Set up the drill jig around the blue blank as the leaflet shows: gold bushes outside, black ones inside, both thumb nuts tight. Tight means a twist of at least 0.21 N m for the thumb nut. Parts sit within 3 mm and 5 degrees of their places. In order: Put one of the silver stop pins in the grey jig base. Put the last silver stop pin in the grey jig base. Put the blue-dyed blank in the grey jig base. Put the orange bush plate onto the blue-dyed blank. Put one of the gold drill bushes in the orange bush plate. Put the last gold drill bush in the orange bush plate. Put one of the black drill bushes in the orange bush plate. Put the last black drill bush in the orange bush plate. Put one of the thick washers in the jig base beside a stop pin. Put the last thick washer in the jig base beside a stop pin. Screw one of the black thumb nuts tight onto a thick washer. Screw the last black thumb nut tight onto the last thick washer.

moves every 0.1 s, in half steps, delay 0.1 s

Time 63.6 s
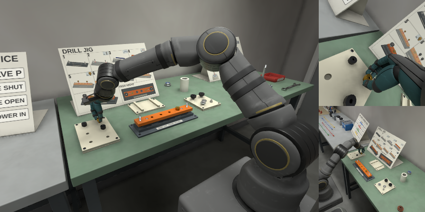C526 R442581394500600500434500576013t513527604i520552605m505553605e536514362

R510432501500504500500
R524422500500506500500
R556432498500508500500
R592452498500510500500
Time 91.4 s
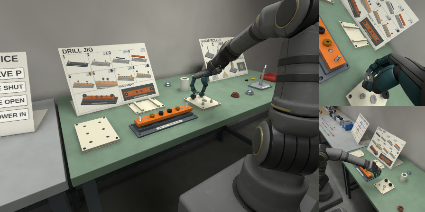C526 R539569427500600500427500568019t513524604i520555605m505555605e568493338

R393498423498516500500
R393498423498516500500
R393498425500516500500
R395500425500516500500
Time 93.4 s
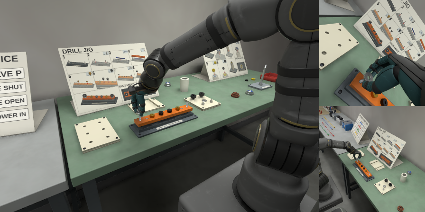C526 R483571386500600499447500585019t513524604i520555605m505555605e557493322

R502506500
R502512500
R502514500
R502512500
R500508500
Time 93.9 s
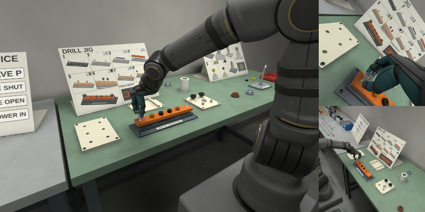C526 R483573386500600499447500585019t513524604i520555605m505555605e556493322

R500506502
R500508502
R500508502
hold
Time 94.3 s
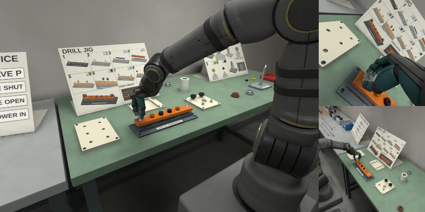C526 R483574386500600499447500585019t513524604i520555605m505555605e555493322

hold
Rt500505499
Rt500504499m500500499
Rm500501500
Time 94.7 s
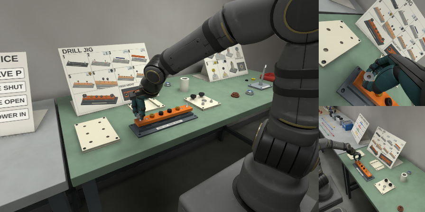C526 R483575386500600499447500585017t512525604i520556605m505553604e555493322

hold
R502504502
R502508502
R500510502
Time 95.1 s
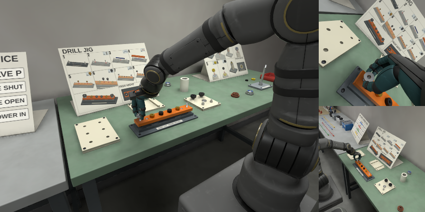C526 R483575386500600499447500585018t512525604i520556605m505554604e554493322

R500510502
R500510502t501502500i500499500
R500510502
R500508502t501502500
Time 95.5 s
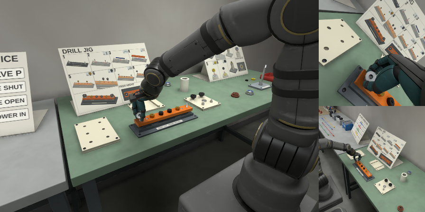C526 R483577386500600499447500585015t513526604i520553605m505554604e553494321

Rt500503499i500499500m500499500
Rt500503499
Rt500503499m500498500
Rt500504499i500499499
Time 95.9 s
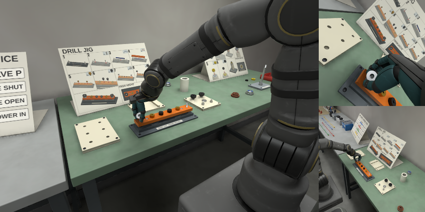C526 R483578386500600499447500585013t513527603i520553605m505553604e552494321

hold
Rt500505499i500498500m500499500
hold
R500496502t500503500
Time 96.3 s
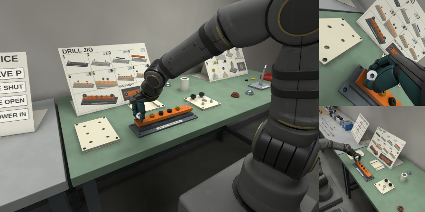C526 R483578386500600499447500585010t513529603i520551604m505551604e552494321

R500494502t500499500i500502500m500502500
R500494504t500496501i500504501m500504501
R500494504t500495501
R500494504
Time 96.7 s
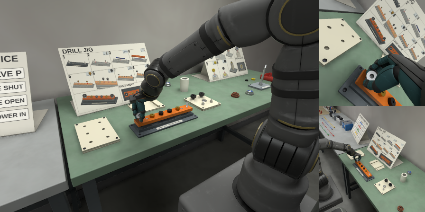C526 R483577386500600499447500585015t513526604i520554605m505554605e553494321

R500494502
hold
R502496502
hold
